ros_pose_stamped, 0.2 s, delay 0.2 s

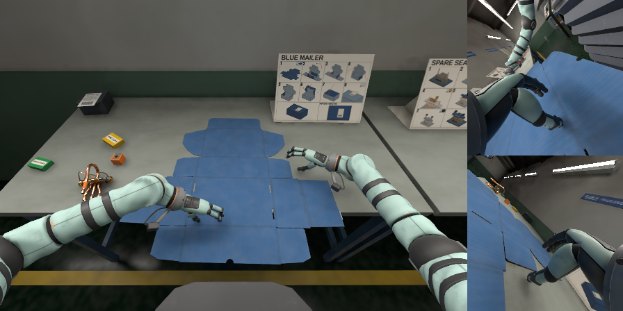R 564 -232 887, 34 52 -79, 42 67 62, 57, tips 13 5 105, 18 74 105, 3 75 105. L 346 77 876, 0 -24 -97, 2 97 -24, 57, tips 12 -4 105, 18 -74 106, 3 -74 105. Base. Head 0 45. Camera 104 -1 1444, 66 0 -75, 0 -100 0
right_pose: {position: {x: 0.5638, y: -0.2316, z: 0.8868}, orientation: {x: 0.263, y: 0.908, z: 0.312, w: 0.095}}
right_gripper: {position: 0.0567}
right_thumb: {thumb_x: 0.0128, thumb_y: 0.0048, thumb_z: 0.1046}
right_index: {index_x: 0.0177, index_y: 0.0737, index_z: 0.1054}
right_middle: {middle_x: 0.0034, middle_y: 0.0746, middle_z: 0.1051}
left_pose: {position: {x: 0.3460, y: 0.0766, z: 0.8759}, orientation: {x: 0.008, y: 0.993, z: -0.120, w: 0.001}}
left_gripper: {position: 0.0570}
left_thumb: {thumb_x: 0.0122, thumb_y: -0.0044, thumb_z: 0.1048}
left_index: {index_x: 0.0177, index_y: -0.0738, index_z: 0.1056}
left_middle: {middle_x: 0.0033, middle_y: -0.0743, middle_z: 0.1053}
base: {forward: 0.0000, left: 0.0000, turn_left: 0.000}
head: {pan: 0.000, tilt: 0.786}

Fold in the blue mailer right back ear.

right_pose: {position: {x: 0.5636, y: -0.2306, z: 0.8874}, orientation: {x: 0.263, y: 0.908, z: 0.312, w: 0.095}}
right_gripper: {position: 0.0573}
right_thumb: {thumb_x: 0.0130, thumb_y: 0.0045, thumb_z: 0.1046}
right_index: {index_x: 0.0177, index_y: 0.0740, index_z: 0.1054}
right_middle: {middle_x: 0.0034, middle_y: 0.0747, middle_z: 0.1048}
left_pose: {position: {x: 0.3441, y: 0.0750, z: 0.8613}, orientation: {x: 0.007, y: 0.993, z: -0.120, w: 0.001}}
left_gripper: {position: 0.0575}
left_thumb: {thumb_x: 0.0122, thumb_y: -0.0042, thumb_z: 0.1048}
left_index: {index_x: 0.0177, index_y: -0.0740, index_z: 0.1056}
left_middle: {middle_x: 0.0030, middle_y: -0.0745, middle_z: 0.1053}
